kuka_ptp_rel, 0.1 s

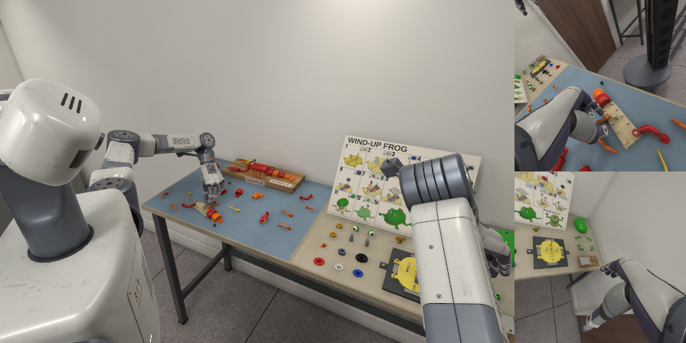R joints 94 31 -67 91 -118 94 -128, 633 -129 289, 0 0 -100, 100 0 0, 96, tips 15 -12 123, 21 106 124, 4 106 125, -13 107 122, -28 104 102. L joints 85 95 -103 69 131 -92 -105, 304 610 41, -15 -4 -99, -23 97 0, 9, tips 15 -30 124, 15 -66 126, 6 -44 75, -10 -41 66, -22 -40 59. Torso joints 602. Base. Camera 228 -386 685, 24 85 -48, 96 -29 -3

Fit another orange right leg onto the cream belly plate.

R: PTP_REL {A1 -0.01, A2 0.10, A3 0.04, A4 0.13, A5 0.03, A6 0.01, A7 0.03}
L: PTP_REL {A1 -0.04, A2 0.67, A3 0.63, A4 2.76, A5 0.64, A6 5.56, A7 7.17}
L: GRIP(9.8)
